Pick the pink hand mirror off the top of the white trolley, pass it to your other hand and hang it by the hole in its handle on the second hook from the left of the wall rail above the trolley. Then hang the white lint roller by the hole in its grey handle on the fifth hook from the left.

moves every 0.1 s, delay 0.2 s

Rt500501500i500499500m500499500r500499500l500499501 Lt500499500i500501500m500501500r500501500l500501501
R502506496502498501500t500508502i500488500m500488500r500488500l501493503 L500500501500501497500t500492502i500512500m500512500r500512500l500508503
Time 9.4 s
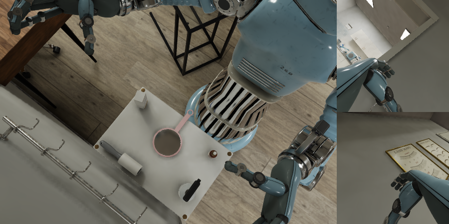C577 R447623318485498401411456515108t516523626i525655627m507655627r489656622l472656603e482704399 L528629241403486520514532594108t516477626i525345627m507345627r489344622l472344603e603719257

R504516491504496504500t500510502i500488500l500491503 L499501501499503493500t500490502i500512500l500509503
R507527486506493506500t500510500i500488500m500488500r500488500l500488501 L498503501499505490500t500490500i500512500m500512500r500512500l500512501
R510536482509490508500t500512500i500488500m500488500r500488500l500489499 L497504502498507487500t500488500i500512500m500512500r500512500l500511499
R511541482510489510500t500510500i500488500m500488500r500488500l500489499e528512528 L496506503498508486500t500490500i500512500m500512500r500512500l500511499
R513542486509489511500t500508499i500488500m500488500r500488500l500489500e527505531 L497507504498508487500t500492499i500512500m500512500r500512500l500511499
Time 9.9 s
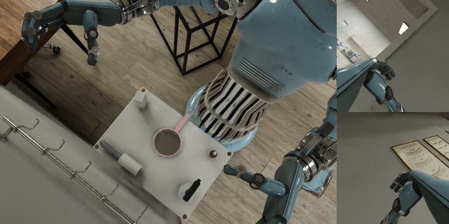C577 R450635312495506400415448501087t516535629i525638627m506639627r489639622l473640607e490711405 L527631242404501527526531592087t516465629i525362627m506361627r489361622l473360607e608712250

R515542489509488511500t500506499i500488500m500488500r500488500l500488500e525499532 L497508504497508488500t500494499i500511500m500511500r500511500l500506500
R516542492509488511500t500504499i500489500m500489500r500489500l500490500 L497509503497507490500t500495499i500505500m500505500r500505500l500505500
R516542494509488511500t500510500i500495500m500495500r500495500l500495500 L497510504498507492500t500490500i500503500m500504500r500503500l500504500
R516542496509488511500t500511500i500497500m500497500r500497500l500498500 L496512505498507493500t500489500l500503500
R517541498508488511500t500512500 L496513505498507494500t500496501i500505500m500504500
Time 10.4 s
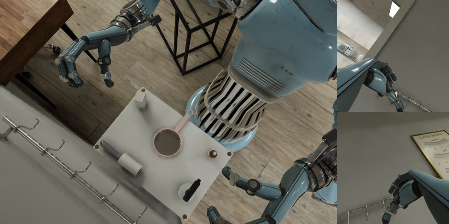C577 R459659306513524404431433474059t516546628i525621627m506621627r489622622l473624606e502710421 L525637245411522540545527585061t516453628i525375627m506375627r489375622l473372606e616705244

R518541499508488511500t500501500i500497500m500497500 L496514504499507494500t500496500i500501500m500501500r500501500
R518540500509488511500t500507500i499493499m500496499 L497514504499507495500t500494500i500504500m500502500
R518540500509487511500t500503500i500498500m500499500 L497515505498507496500t500488499i499507499m500503499
R518540501508487511500t500510500i500496500m500498500 L496516505499506497500t500500499i500498500m500499500
R519540502508487511500t500501500i501504501m500502501e494487503 L496516505499506497500
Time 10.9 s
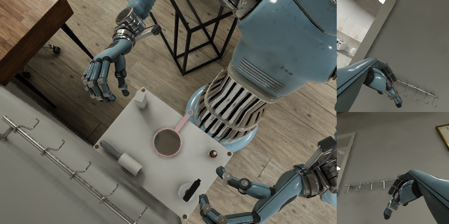C577 R470682306527542413455426450042t516558628i524615627m506618627r489620622l473624606e504699430 L523645248420532551559524577045t516442628i525381627m506379627r489376622l473373606e621705245

R519540503508487511500m500502500 L497517506499507497500t500505500
R519539503508487511500i500504500 L497517505499507498500
R519539503508487511500 L497518505500507498500
R519539503509487511500 L496519506500507498500
R520538504509487511500 L496520506500506499500
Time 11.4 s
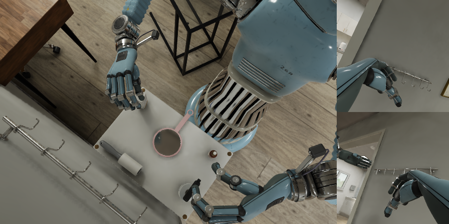C577 R481706308535560428485428433044t516559628i525619627m506620627r489620622l473624606e500694430 L521655252429536560569522568051t516445628i525377627m506377627r489376622l473373606e625709247

R520537504508487511500 L496520506500506499500
R520538504508487511500 L496520507500507499500
R520538504509488511500 L496521507501507499500
R520537504509488511500 L496521506501506500500
R520536503508487511500 L496522507500506500500
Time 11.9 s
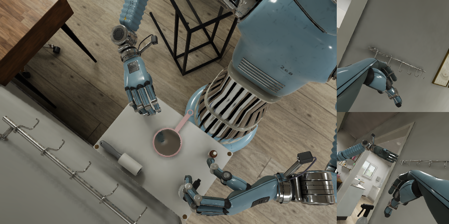C577 R492728311536577447517439423044t516559628i525619627m506620627r489620622l473624606e494691426 L519666256438537569578520559051t516445628i525377627m506377627r489376622l473373606e628714252

R519536503508487510500 L496523507501506500500
R519536503509488510500 L495524507501506500500
R519535503509488511500 L495524508501506500500
R519534502509488511500 L495524509501506500500
R519534501509488511500 L495526508502505500500
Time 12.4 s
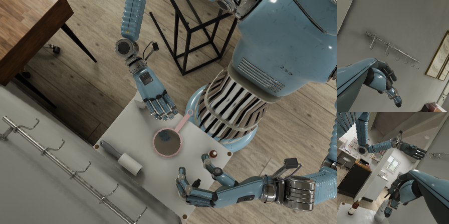C577 R503749314529590468547458422044t516559628i525619627m506620627r489620622l473624606e487691418 L517679260446536576584520550051t516445628i525377627m506377627r489376622l473373606e630720257

R519533500509488511500e489505482 L495527508502505500500
R518532499509489511500 L494527509501505500500
R518532498509489512500 L493527509501504500500
R516530498508490511500 L493526509501502500500
R515526497508491510500 L494525508501501500500
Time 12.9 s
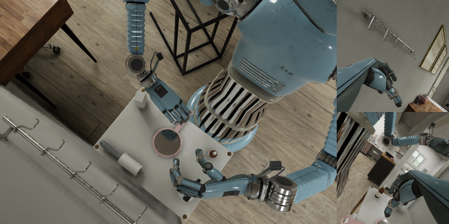C577 R512769315513599490570484431044t516559628i525619627m506620627r489620622l473624606e480693407 L514694265454533582589519542051t516445628i525377627m506377627r489376622l473373606e629726264

R512521497506492509500 L494521507500501500500
R509515497504494507500 L495517506
R505510498503497504500 L497511504
hold
R501500500 L500501501
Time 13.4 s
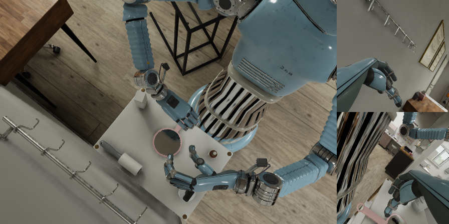C577 R517780314499600501579501439044t516559628i525619627m506620627r489620622l473624606e476696396 L511704269455533583589519541051t516445628i525377627m506377627r489376622l473373606e629730269

L500500500
hold
R501502500 L500502500
R501509500e499508499 L501509500e502507497
R500517501e497515498 L501517500e503515495
R500523500e497520498 L500523499e503519495
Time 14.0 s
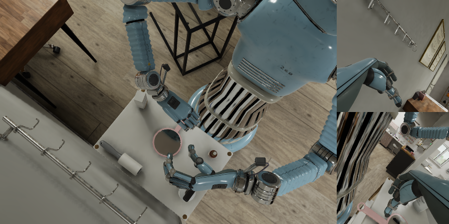C577 R517781314499600501579501439044t516559628i525619627m506620627r489620622l473624606e476697396 L510705269455533583589519541051t516445628i525377627m506377627r489376622l473373606e629731269

R500526500e499522497 L499526500e503520497
R500524500e499521497 L500524500e503519497
R500520500e498518498 L501520500e502518496
R500518500e497517498 L501518500e502518496
R500517500e497516499 L500517500e502517494
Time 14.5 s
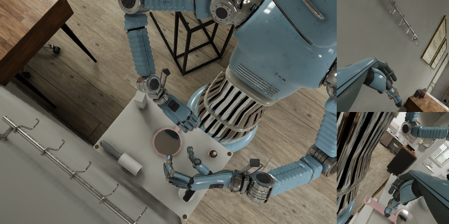C577 R517794314499600501579501439044t516559628i525619627m506620627r489620622l473624606e475708395 L510719269455533583589519541051t516445628i525377627m506377627r489376622l473373606e631742267

R500512500e496512499 L500511500e501515492
Le501507494
hold
R500499500
hold
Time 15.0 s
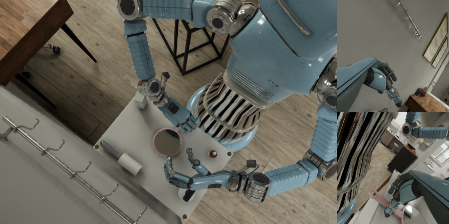C577 R517800314499600501579501439044t516559628i525619627m506620627r489620622l473624606e474713394 L510724268455533583589519541051t516445628i525377627m506377627r489376622l473373606e631747264

hold
R500501500t500498500r500497500l500497500
R500502499t500503500i500496500m500498500
R500503498t500499500i500499500m500500501r500498500
R499504497t500506500i500496500m500497500
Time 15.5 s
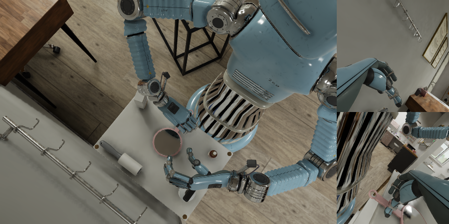C577 R517800314499600501579501439044t516559628i525619627m506619627r489618622l473621606e474714394 L510724269455533583589519541051t516445628i525377627m506377627r489376622l473373606e631747264

R499504497500500501500t500502499i500498500m500496500r500498500l500498500
R500505498t500502499
R500505499t500502499i500498500m500497500r500497500l500497500
R500504500t500501500i500499500m500499500r500499500l500499500
R500504500
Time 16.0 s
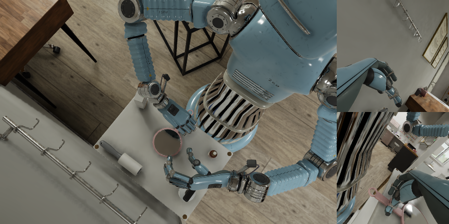C577 R517803313498600501579502439036t516562627i525615627m506615627r489616622l473619606e474716393 L510724269455533583589519541051t516445628i525377627m506377627r489376622l473373606e631747264

R500504500i500501500m500501500r500501500
R500504500
R500503500
R501503500
R500503500
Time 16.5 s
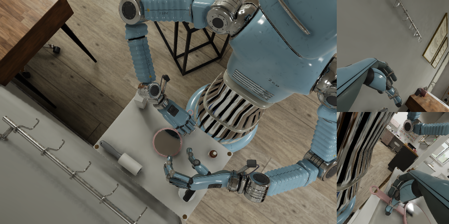C577 R517805313498600501579502439036t516563627i525615627m506615627r489616622l473618606e475717392 L510724269455533583589519541051t516445628i525377627m506377627r489376622l473373606e631747264

R500504501
R500500500
hold
hold
hold
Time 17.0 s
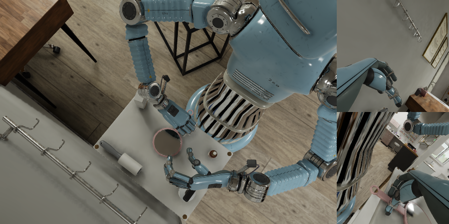C577 R517805313498600501579502439036t516563627i525615627m506615627r489616622l473618606e475717392 L510725269455533583589519541051t516445628i525377627m506377627r489376622l473373606e631747264

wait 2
R500500501t500505499i500494500m500494500r500494500l500494500
R500500502t500509500i500489500m500489500r500489500l500489500
Rt500508501i500498500m500499500r500494500l500495500
Rt501510498i499493499m500496499r500494500l500495500
Rt501516496i499489498m500494498
Rt501521493i499484496m500490498r500495500l500495500
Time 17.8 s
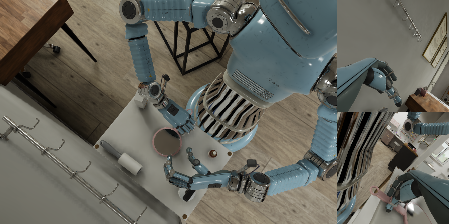C577 R517805313498600501579502439021t516572628i525608627m506609627r489608622l473610606e475717393 L510724269455533583589519541051t516445628i525377627m506377627r489376622l473373606e631747264

R501500500r500496499
hold
Rt502518493i498487497r500496499l500499500
Rt502514495i498489498m500494499r500497499
R503500504t501510496i499492498m500496499r500498500
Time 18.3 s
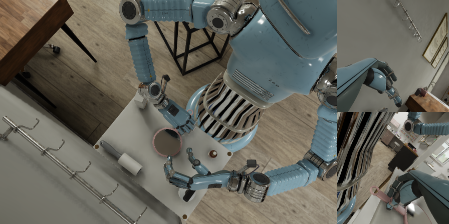C577 R517805313498600501579502439014t516575627i525606627m507606627r489605622l473605606e475717393 L510724269455533583589519541051t516445628i525377627m506377627r489376622l473373606e631747264

R509500511t501510497i499492499
R514500518t501514495i499490498m499495499r500498500
R517500522t501515495i499489498
R517500522t502515493m500494498l500499500
R516500520
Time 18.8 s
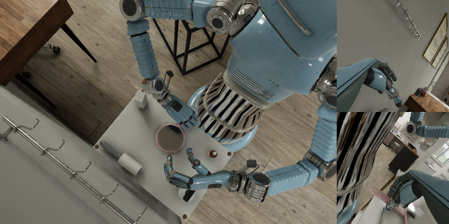C577 R522805320498600501579502439015t516574627i525606627m506606627r489604622l473605606e476715397 L510724269455533583589519541051t516445628i525377627m506377627r489376622l473373606e631747264

R511500515t501508497i499494499m500497499r500499500
R505500507t500500501i499500500m499500500r500500501l500501500
Rt500500499i500502500m499502500r500503500l500503500
Rt500495499i500504500m500505500r500505500l500505500
Rt500498499i500504500m500505500r500505500l500505500
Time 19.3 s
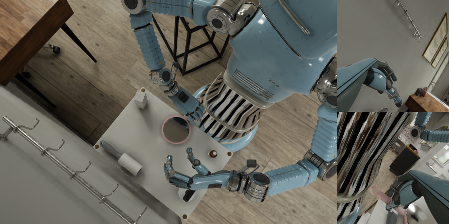C577 R527805326498600501579502439018t516573628i525607627m506607627r489605622l473605606e477713401 L510724269455533583589519541051t516445628i525377627m506377627r489376622l473373606e631747264

hold
Rt499495501i500503500r500505500l500507500
Rm500501500
Rt500498500l500505500
Rt501500498
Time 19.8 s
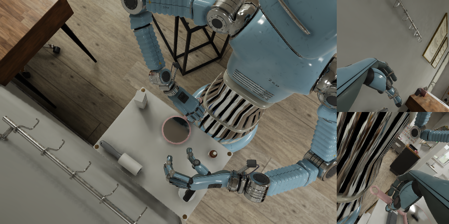C577 R527805326498600501579502439030t515566628i525612627m506612627r489612622l472614606e476713401 L510724269455533583589519541051t516445628i525377627m506377627r489376622l473373606e631747264

Rt501501498
hold
R500501499502500498500
R499504498505500494500
R499504498505500493500t500504502i500495501m500495501r500495500l500495500
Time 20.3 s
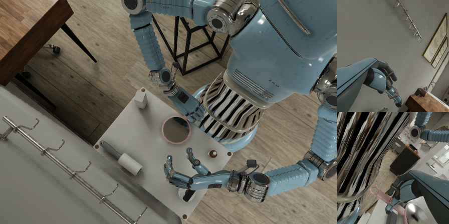C577 R527805326499600502580502439030t516566627i525612627m506612627r489613622l472616606e476714400 L510724269455533583589519541051t516445628i525377627m506377627r489376622l473373606e631747264

R500502499503500496500t500505500i500495500
R500501500t500506499i500495500m500495500r500495500l500495500
Rt500505499i500495500m500495500r500495500l500495500
Rt500504499i500495500m500495500r500495500l500495500
Rt500502500i500498499m500499499r500495500l500495500
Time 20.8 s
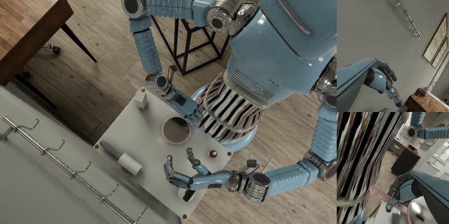C577 R527806326506600507580500439019t516572627i525607627m506607627r489607622l472610606e477716399 L510724269455533583589519541051t516445628i525377627m506377627r489376622l473373606e631747264

Rt501511497i499494498m500497498r500498500
Rt502520495i498489497m500495498r500497499
Rt502522493i498486496m500494498
Ri498482496m500489498l500497500
Rt502523488i498481496m500488498l500494500
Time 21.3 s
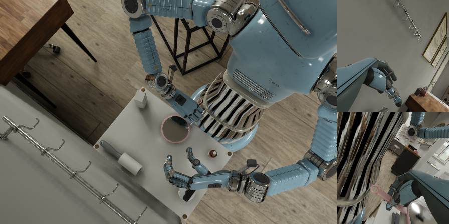C577 R527806326506600507580500439015t516574628i524606627m506605627r489604622l472605606e477716399 L510724269455533583589519541051t516445628i525377627m506377627r489376622l473373606e631747264

R500497500501500499500
R499493499503500497500
R498487498505500493500
R497483497507500490500
R496479496509500488500
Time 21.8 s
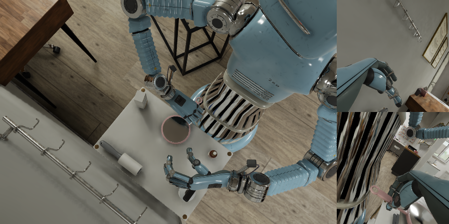C577 R527803326511599512579498439014t516573627i525604627m507604627r489604622l472599606e476715398 L510724269455533583589519541051t516445628i525377627m506377627r489376622l473373606e631747264

R494475494511501487500
R493474492511502486500
R492475491511502485500
R491476489511502485500t503520491i498485495r500497500
R489477488511502485500t502517493i499487496m499490496
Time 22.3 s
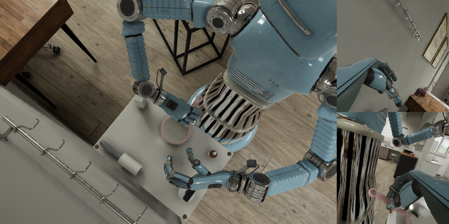C577 R525790323536589530577490437012t516575626i524603628m507604629r489604622l472599606e473714392 L510724269455533583589519541051t516445628i525377627m506377627r489376622l473373606e631747264

R488478488511503485500t502515494i499489497m499491497r500498500
R488479487511503485500t502513495i499491497m500493497
R487481486510503485500t502510496i499493498
R485483486510504485500t501508498i499494499m500494498r500499500
R484484486510505484500t501505499i500496500m499496498
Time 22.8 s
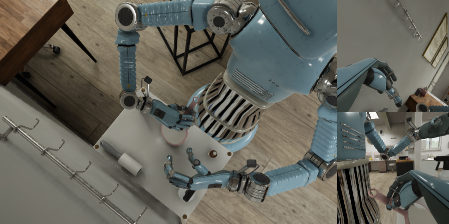C577 R519777316561567543569483430013t516574626i525603627m507604628r489603622l472599606e472717382 L510724269455533583589519541051t516445628i525377627m506377627r489376622l473373606e631747264

R484484486510505484500t501505499i500497500
R483484486509505485500
R481484487509505485500
R481482487508505484500
R481478487508506484500
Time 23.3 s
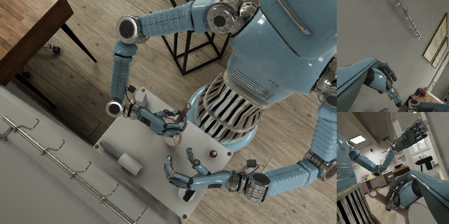C577 R510766309581537546556478420014t516573627i525602628m506603628r489603622l472599606e473721373 L510724269455533583589519541051t516445628i525377627m506377627r489376622l473373606e631747264

R482470488507506486500 L500503500
R486460489505505490500 L498509500
R489453489504506491500 L497515499500500501500
R491450489504508490500 L496519498
R493452490503508490500 L496521498500500501500
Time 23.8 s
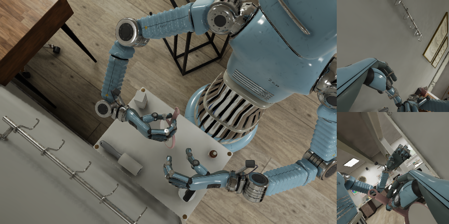C577 R502746302591511540541476412014t516573627i525602628m506603628r489603622l472599606e471718373 L510728268455533583589520541051t516445628i525377627m506377627r489376622l473373606e631749266

R493456491503507492500 L496521499
R494463492503506494500 L496518499
R496471493502504495500 L497514498500499501500
R498482496501502497500 L499509499
R499492499
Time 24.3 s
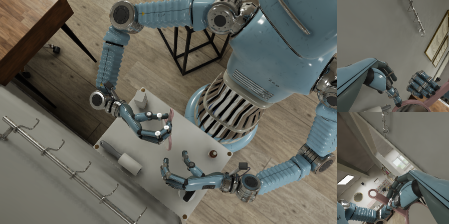C577 R498723296596496529527476407014t516573627i525602628m506603628r489603622l472599606e468709381 L507738267454532583589521541051t516445628i525377627m506377627r489376622l473373606e629752271

R500498500
L500500500
hold
L496503503501503502500
L489509509502508507500
L486511516502509510500t500495500i500505500m500505500r500505500l500505500
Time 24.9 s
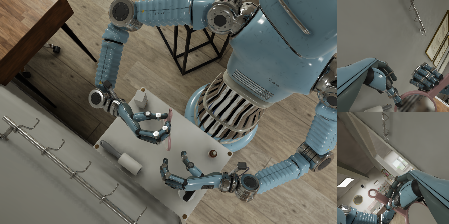C577 R498721296596495528526476406014t516573627i525602628m506603628r489603622l472599606e468708381 L507740267454532583589522541051t516445628i525377627m506377627r489376622l473373606e628753272

L487510520502507508500
L491510523501504505500i500505500m500505500r500505500l500505500
L494510526t500496499i500504500m500504500r500504500l500504500
L496512524t500491499i500505500m500505500r500505500l500505500
L496511520t500496499i500505500m500505500r500505500l500505500
